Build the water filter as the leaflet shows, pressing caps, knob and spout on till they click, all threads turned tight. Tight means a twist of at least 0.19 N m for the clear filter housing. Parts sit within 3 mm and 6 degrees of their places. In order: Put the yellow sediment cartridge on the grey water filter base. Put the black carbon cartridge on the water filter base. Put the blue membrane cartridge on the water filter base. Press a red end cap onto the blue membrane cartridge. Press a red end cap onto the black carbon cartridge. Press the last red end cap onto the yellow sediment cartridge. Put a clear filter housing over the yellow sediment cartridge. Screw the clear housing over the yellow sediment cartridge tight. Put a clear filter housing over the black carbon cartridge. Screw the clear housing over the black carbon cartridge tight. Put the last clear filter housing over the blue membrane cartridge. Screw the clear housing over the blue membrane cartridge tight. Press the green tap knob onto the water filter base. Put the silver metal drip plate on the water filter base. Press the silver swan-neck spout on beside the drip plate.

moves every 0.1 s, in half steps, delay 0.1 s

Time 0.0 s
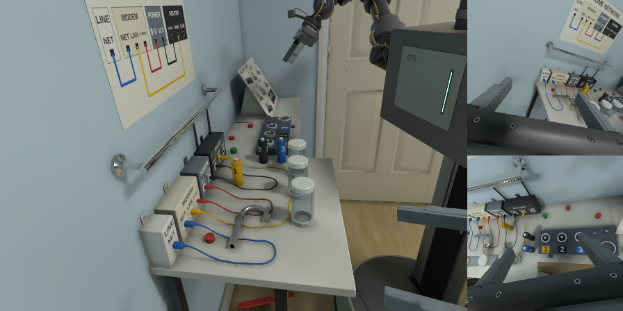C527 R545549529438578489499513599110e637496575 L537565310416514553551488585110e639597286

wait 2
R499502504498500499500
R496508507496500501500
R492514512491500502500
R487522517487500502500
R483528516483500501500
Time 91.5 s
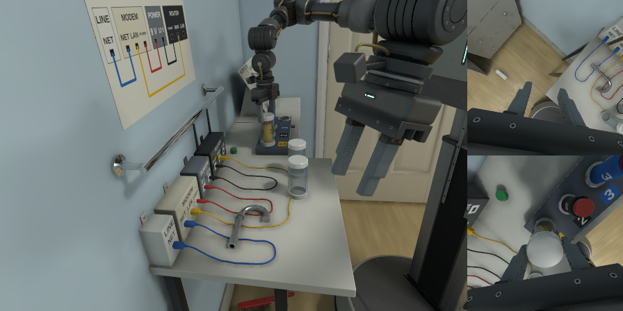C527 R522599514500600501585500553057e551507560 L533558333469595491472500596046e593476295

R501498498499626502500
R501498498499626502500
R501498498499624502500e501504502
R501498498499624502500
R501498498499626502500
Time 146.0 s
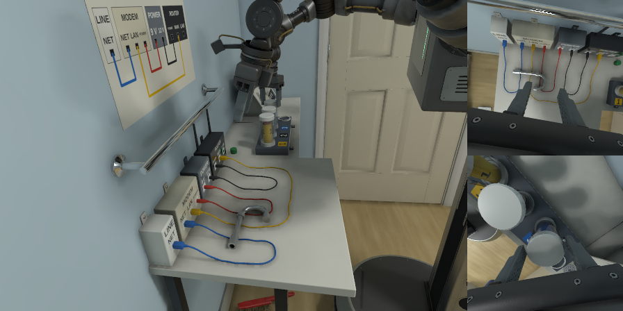C527 R531598555500600500414500550069e587502561 L497558414469595510531500595046e525476349

R500500500500428500500
R500498500500462500500
R501500498500488500484
R501500498500500500500
hold
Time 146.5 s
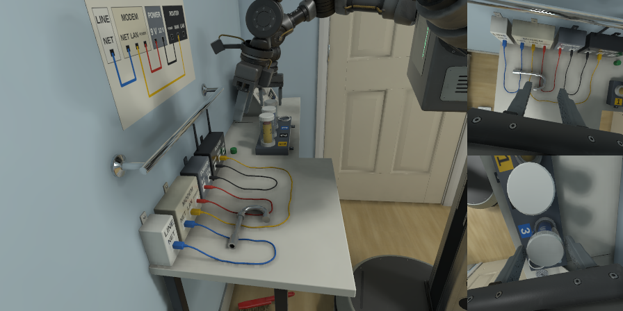C527 R531598555500600500402500519058e586501561 L497558414469595510531500595046e525476349

hold
hold
R502500501500500500495
R502500501500518500500
R502500501500548500500
R502500501500582500500
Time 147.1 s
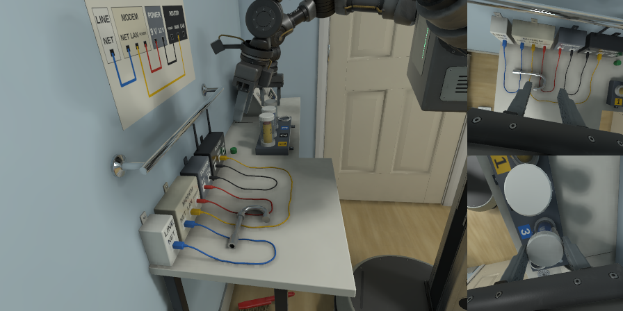C527 R531598555500600500405500532057e587502561 L497558414469595510531500595046e525476349

R502500501500606500500
R502500499500620500500
R502500499500624500500
R502500499500624500500
R502500499499626502500e503516505
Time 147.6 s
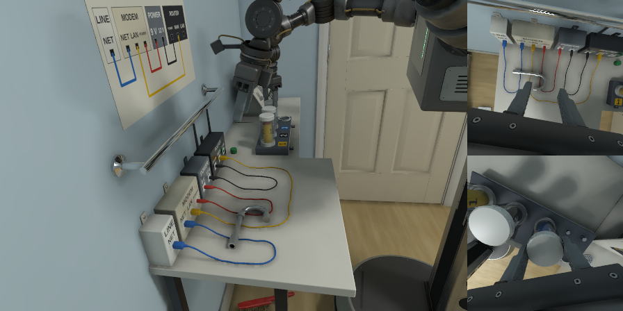C527 R531598555500600500473500596057e587508563 L497558414469595510531500595046e525476349

R502500499499626502500e503500503
R502500499499626502500
R502500499500624500500e500500500
R502500499500624500500e500500500
R503500497500626500500e499492498
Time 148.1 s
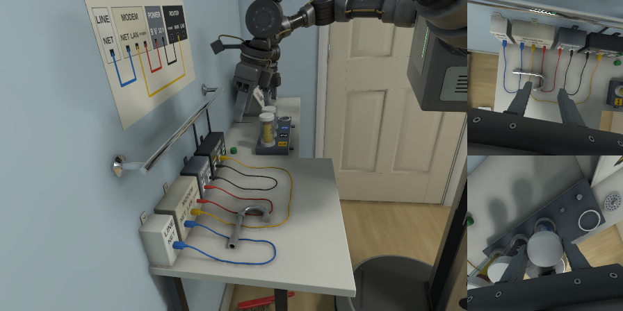C527 R531599555500600501571500570057e588508564 L497558414469595510531500595046e525476349

R503500497500626500500e500500500
R501500496499626502500e500500500
R501500496499624502500e500500500
R501500496499624502500
R501500496499624502500e503500503
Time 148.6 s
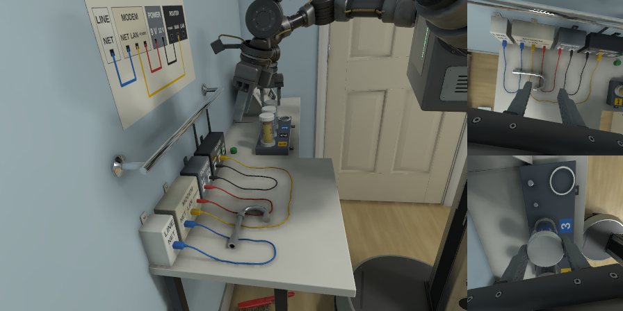C527 R531599555501600501596500472057e587509563 L497558414469595510531500595046e525476349

R501500498499626502500
R501500498499626502500e503496503
R501500498501626502500e505500506
R501500498501624502500e503496503
R501500498501626502500e503498503
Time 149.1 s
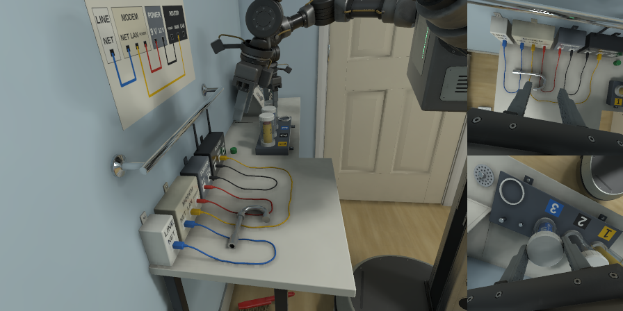C527 R531599555501600500523500403057e587509564 L497558414469595510531500595046e525476349

R501500498501626502500e503500503
R501500498502616501500
R501500498500604500500e500506500
R500500500500576500500
R500500500500544500500e499492498
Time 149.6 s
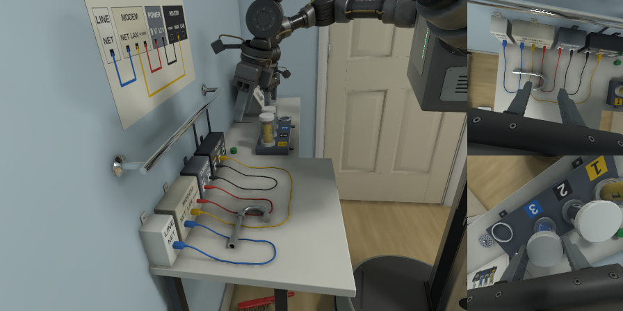C527 R531599555500600500440500420058e588509564 L498558414469595510531500595046e525476349

hold
R500500500500506500500
hold
R501500498500504500513
hold
hold
